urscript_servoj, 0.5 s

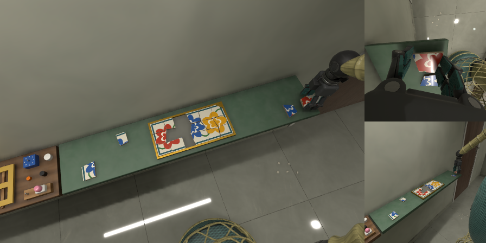R joints 168 37 -25 112 142 46 -71, 544 -613 40, 0 0 -100, -89 45 0, 64. Torso joints 506. Base. Camera 320 42 856, 39 -13 -91, -39 -92 -4
servoj([2.9394, 0.6425, -0.4399, 1.9580, 2.4778, 0.7999, -1.2309])
rq_move(110)
set_torso([0.506])
set_base([0.000, 0.000, 0.0000])

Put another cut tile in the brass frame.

servoj([2.9325, 0.5885, -0.4138, 1.9894, 2.5267, 0.7890, -1.1438])
rq_move(119)
set_torso([0.504])
set_base([0.000, 0.000, 0.0002])
